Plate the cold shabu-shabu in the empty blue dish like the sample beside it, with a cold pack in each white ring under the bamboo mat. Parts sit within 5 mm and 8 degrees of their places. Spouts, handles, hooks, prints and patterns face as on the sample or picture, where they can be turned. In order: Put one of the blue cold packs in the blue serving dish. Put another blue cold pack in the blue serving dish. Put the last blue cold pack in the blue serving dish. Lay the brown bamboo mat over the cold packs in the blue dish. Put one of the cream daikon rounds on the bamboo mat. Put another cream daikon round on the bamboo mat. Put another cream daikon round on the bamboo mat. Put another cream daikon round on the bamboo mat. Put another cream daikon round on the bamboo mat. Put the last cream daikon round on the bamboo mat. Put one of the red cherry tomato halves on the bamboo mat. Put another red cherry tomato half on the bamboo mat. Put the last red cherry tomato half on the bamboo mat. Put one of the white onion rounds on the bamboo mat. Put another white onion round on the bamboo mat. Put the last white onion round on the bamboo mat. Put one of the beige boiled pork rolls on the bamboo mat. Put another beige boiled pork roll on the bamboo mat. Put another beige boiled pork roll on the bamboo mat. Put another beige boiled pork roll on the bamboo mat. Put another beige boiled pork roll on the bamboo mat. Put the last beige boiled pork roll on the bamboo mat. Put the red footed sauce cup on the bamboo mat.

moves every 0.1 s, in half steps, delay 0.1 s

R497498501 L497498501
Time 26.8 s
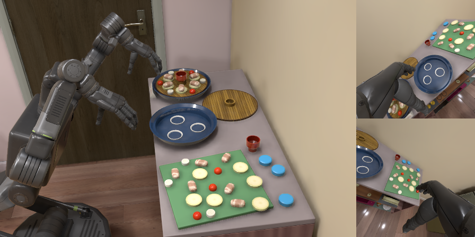C534 R448688519500600500600500492096t515488623i521606624m504606625r487607622l472604602e390692473 L462695614500600500400500508096t515512623i521394624m504394625r487393622l472396602e415690678

R499500502 L497500501
Re499498497 L500500500e501498503
R500500500e496492494 L500500500e499492506
Re492488489 L497500501e496486509
R497500501e490484488 Le494482513
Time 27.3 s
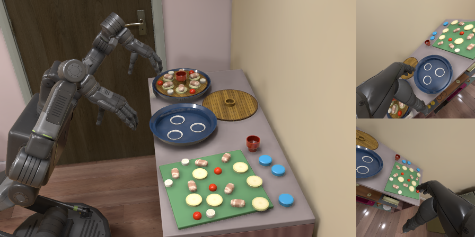C534 R448688519500600500600500492096t515488623i521606624m504606625r487607622l472604602e389690472 L463695614500600500400500508096t515512623i521394624m504394625r487393622l472396602e414689679

Re487480487 L499502502e492480512
Re485478486 Le492476512
R500502500e485476486 Le491474513
Re483472485 Le489470513
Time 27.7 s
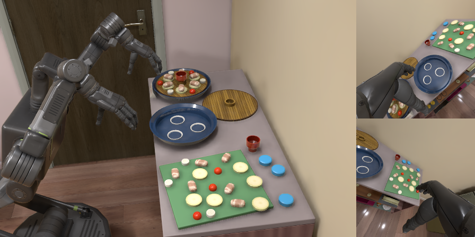C534 R448688519500600500600500492096t515488623i521606624m504606625r487607622l472604602e385685469 L463696614500600500400500508096t515512623i521394624m504394625r487393622l472396602e412683682

Re482470487 Le487468512
R497500501e483470489 Le487470512
Re485472490 Le490472511
Re485472490 Le491470509
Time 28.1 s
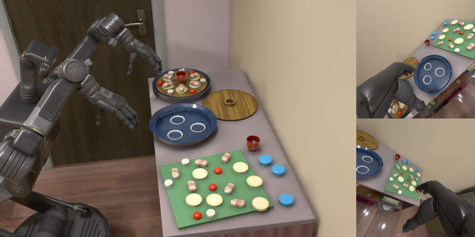C534 R448688519500600500600500492096t515488623i521606624m504606625r487607622l472604602e381679466 L463696614500600500400500508096t515512623i521394624m504394625r487393622l472396602e410677684

Re485470490 L497498501e489468508
R497496501e486472493 Le490472506
Re487476494 L497496501e493476505
Re491480496 Le494480504
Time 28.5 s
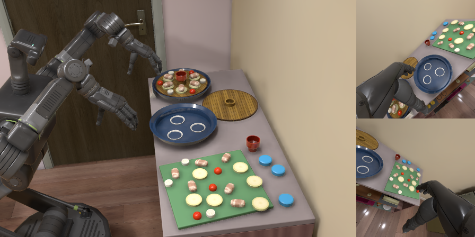C534 R448688519500600500600500492096t515488623i521606624m504606625r487607622l472604602e379674465 L462696614500600500400500508096t515512623i521394624m504394625r487393622l472396602e408672685

R497496501e493484496 Le494482504
Re495488497 L497496501e496488503
Le497492501
hold
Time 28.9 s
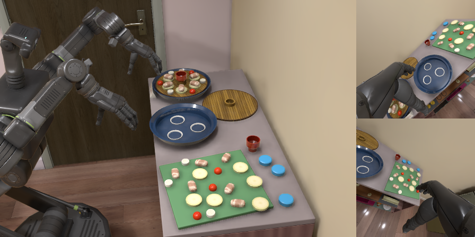C534 R448688519500600500600500492096t515488623i521606624m504606625r487607622l472604602e377671464 L462695614500600500400500508096t515512623i521394624m504394625r487393622l472396602e407668686

hold
hold
hold
hold
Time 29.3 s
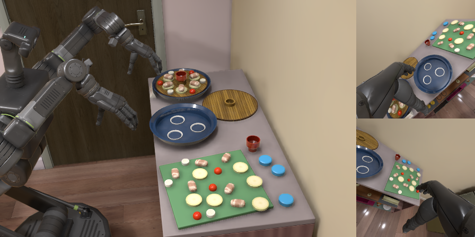C534 R448688519500600500600500492096t515488623i521606624m504606625r487607622l472604602e377671464 L463696614500600500400500508096t515512623i521394624m504394625r487393622l472396602e407668686

B504499505
B514497515
B526495528
B537494541
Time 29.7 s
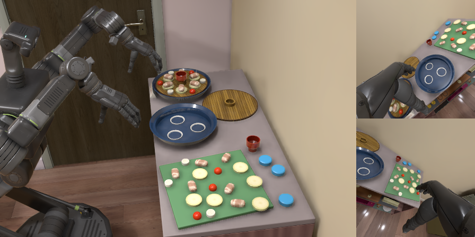C534 R454687522501600500600499496096t515488623i521606624m504606625r487607622l472604602e388671464 L465694618501600500400501503096t515512623i521394624m504394625r487393622l472396602e408668688

B546493551
B553492557
B555491559
B554491559
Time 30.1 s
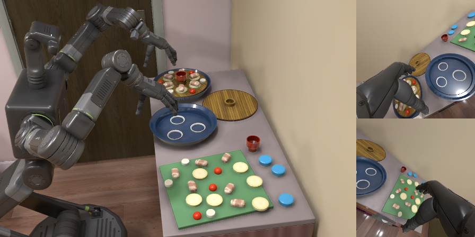C534 R488688539500600500599500514096t515488623i521606624m504606625r487607622l472604602e430671471 L482695635500600500401500486096t515512623i521394624m504394625r487393622l472396602e412668694

B550492555
B544493549
L492496503 B536495540
B526496529
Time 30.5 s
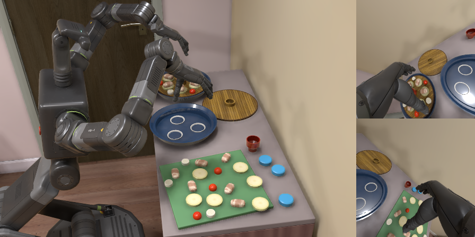C534 R513688559499600500596500529096t515488623i521606624m504606625r487607622l472604602e466670482 L492696653500600500404500471096t515512623i521394624m504394625r487393622l472396602e413668700

B514497515
hold
hold
hold
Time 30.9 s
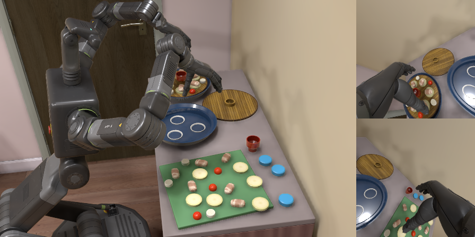C534 R516687562500600500595500531096t515488623i521606624m504606625r487607622l472604602e472670484 L493695656500600500405500469096t515512623i521394624m504394625r487393622l472396602e414668701

hold
hold
hold
hold
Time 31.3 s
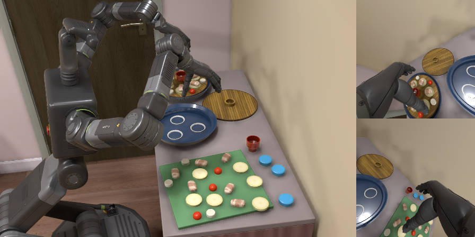C534 R517688563500600500595500531096t515488623i521606624m504606625r487607622l472604602e472671485 L494696656500600500405500469096t515512623i521394624m504394625r487393622l472396602e414668701

hold
R496498500 L496498500
Rr500499500
Ri501500500m501500500r500480501l501492504
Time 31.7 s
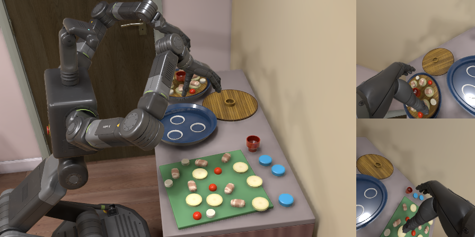C534 R516688562500600500595500531096t515488623i521606624m504606625r487606622l472604602e472671485 L493696656500600500405500469096t515512623i521394624m504394625r487393622l472396602e414668701

Ri502500500m502500500r501448487l503463506
R498496499i502500500r502437457l507439486
Rr502458447l506446460
Rr502486461l505473456
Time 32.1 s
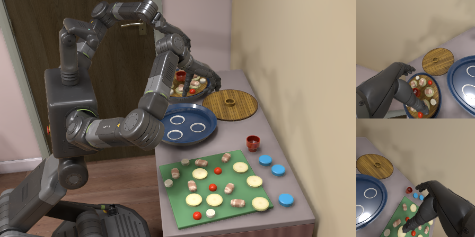C534 R516688562500600500595500531096t515488623i523606624m506606625r489541583l478543590e472671485 L494696656500600500405500469096t515512623i521394624m504394625r487393622l472396602e414668701

Rr501499487l501496474
Rr500500498l500500491
R500498500t500502501i501494501m500497500r500500497l500501494 L499498502
R513498497500502500500t500508501i501489501m500492500 L509498509
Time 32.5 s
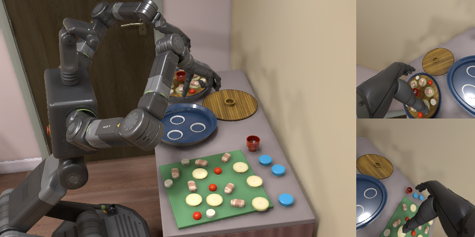C534 R516688562500600500595500531096t515488623i523605624m506606625r490540570l479538563e472671485 L494696656500600500405500469096t515512623i521394624m504394625r487393622l472396602e414668701

R529500492500506500500t500511501i500486501m500488500 L521498521
R556504486500510500500t500512501i500488500m500488500 L540500540
R580506482500512500500t500512500i500496500m500488500 L557504555
R594512478500514500500t500505500i500496500m500495500 L568508565
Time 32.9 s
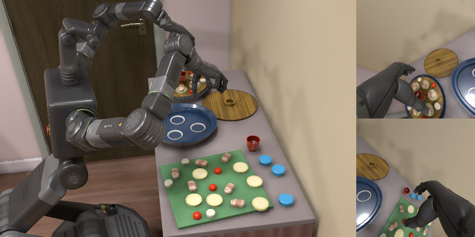C534 R528689560499600500597501525073t515502625i524589626m506591625r490540566l479539559e475672487 L502696664500600500405499469096t515512623i521394624m504394625r487393622l472396602e417670701

R595520476498514499500t500505500m501495500 L571514569e528518494
R592526477499514497500t500503500m500499500r500500499 L571520569e530516490
R590534476501514498500t500508500i500496500m500496500r500500497l500500498 L567524567e530516488
R587546478501514498500t500501500i500500499m500499500r499500500l500499500 L564534563
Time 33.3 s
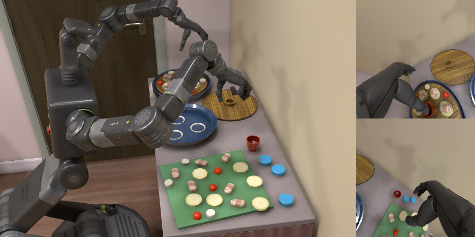C534 R548695555499600500599501515063t515508624i524586626m506587625r490540565l479539559e480675492 L517701678499600500405499469096t515512623i521394624m504394625r487393622l472396602e423674699

R581554480499514497500i500500499r500500501l500500501 L562544560
R574566481499512497500i500501500 L557560555
R566574484501510498500e519526516 L549570549
R556582486500508500500 L538580539
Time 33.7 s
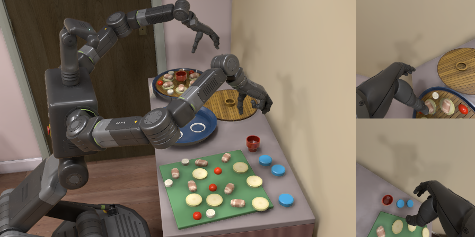C534 R563707551499600500600501507063t515508625i524586625m506586625r490540566l478539560e483678496 L529711689499600500405499469096t515512623i521394624m504394625r487393622l472396602e429679698

R546586489500508500500 L529582528
R536594491501506498500 L515580519
R529598492501506498500 L508568511e507528504
R521600493 L501548503
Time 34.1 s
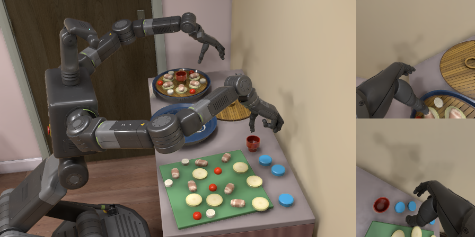C534 R574729549499600500600501501063t515507625i524586625m506586625r490540566l478539560e488688498 L535730695499600500405499469096t515512623i521394624m504394625r487393622l472396602e433689698

R513596496 L498526499
R506586496 L497512501
R503570499499502497500
R500550500
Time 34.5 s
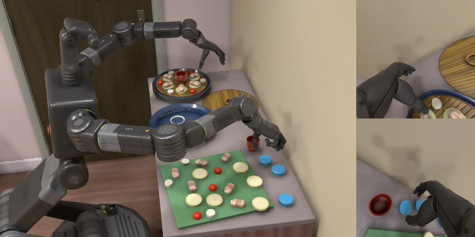C534 R577748548500600500600500500063t515507625i524586625m506586625r490540566l478539560e490696498 L535734695500600500405500469096t515512623i521394624m504394625r487393622l472396602e433691699

R497530501500500500500
R497512501
hold
hold
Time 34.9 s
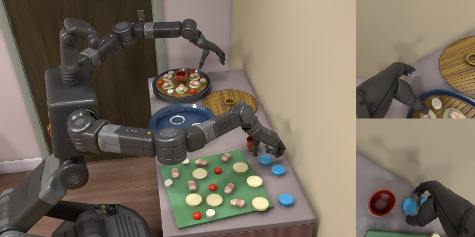C534 R577752548499600500600501500063t515507625i524586625m506586625r490540566l478539560e490697498 L535734695500600500405500469096t515512623i521394624m504394625r487393622l472396602e433691699

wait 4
R496494500 L496496500
hold
L496496500
hold
hold
hold
R498502499
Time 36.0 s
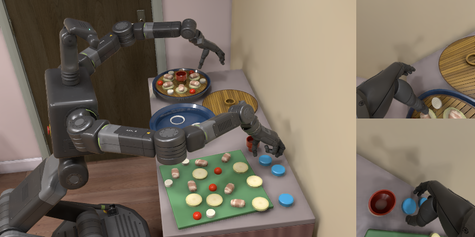C534 R576752548499600500600501500063t515507625i524586625m506586625r490540566l478539560e490697498 L535734695500600500405500469096t515512623i521394624m504394625r487393622l472396602e433691699

R498506499
R497510501
R497510501
R497510501
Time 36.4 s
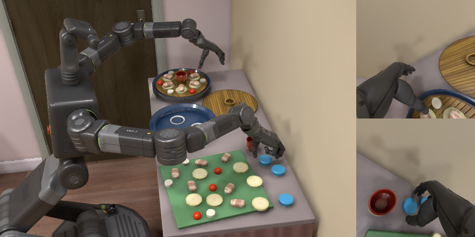C534 R576754548499600500600501500063t515507625i524586625m506586625r490540566l478539560e490698498 L535734695500600500405500469096t515512623i521394624m504394625r487393622l472396602e433691699

R497508501
R497508501
R498508499
R498510499
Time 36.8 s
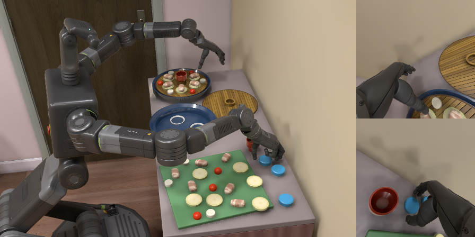C534 R576756548499600500600501500063t515507625i524586625m506586625r490540566l478539560e490699498 L535734695500600500405500469096t515512623i521394624m504394625r487393622l472396602e433691699

R498510499
R497510501
R497508501
R497508501
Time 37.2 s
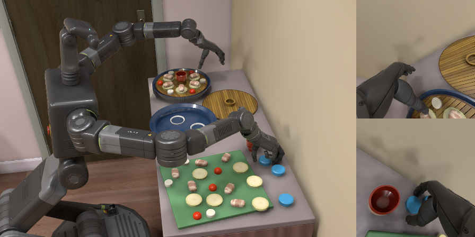C534 R576759548499600500600501500063t515507625i524586625m506586625r490540566l478539560e490700498 L535734695500600500405500469096t515512623i521394624m504394625r487393622l472396602e433691699

R497508501
R497496501
hold
hold
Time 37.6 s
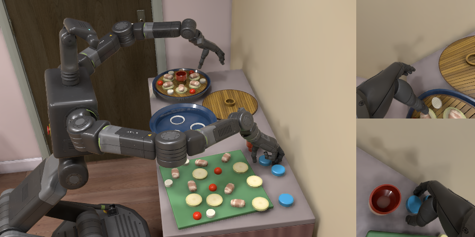C534 R576759548500600500600500500063t515507625i524586625m506586625r490540566l478539560e490700498 L534734695500600500405500469096t515512623i521394624m504394625r487393622l472396602e433691699

R498498499
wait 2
R498492499t500501500i500498500m500498500
R498488499t500507500i500493500m500493500
R497488501t500512500i500488500m500488500
